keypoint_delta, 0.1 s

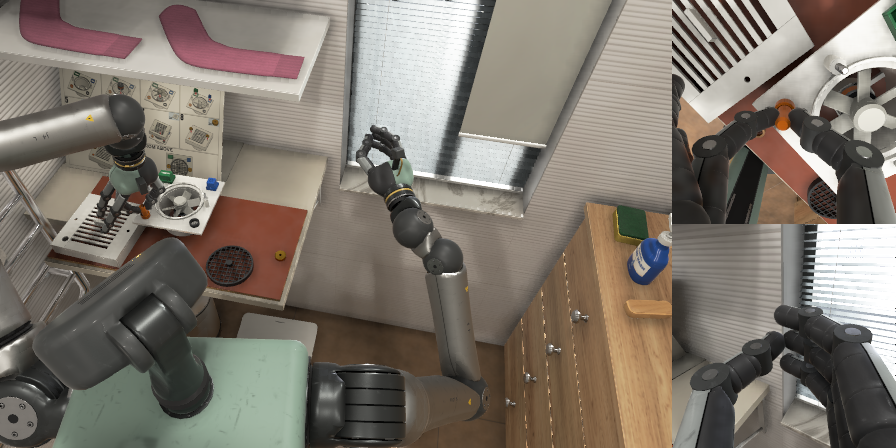R 96 714 817, -28 -10 95, 96 -8 28, 0, tips 0 -8 144, 23 2 146, 0 6 147, -23 2 146. L -404 837 727, -13 99 6, 81 7 58, 5, tips 0 12 144, 23 -81 144, 0 -11 146, -23 -89 140. Base. Camera 944, 2 77 63, 100 -2 0

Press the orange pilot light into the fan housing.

R500500500t500501499i500500500m500497499r500500500 L501505500495499496504499502t500480489i500504501m500532480r500500500 B500500500
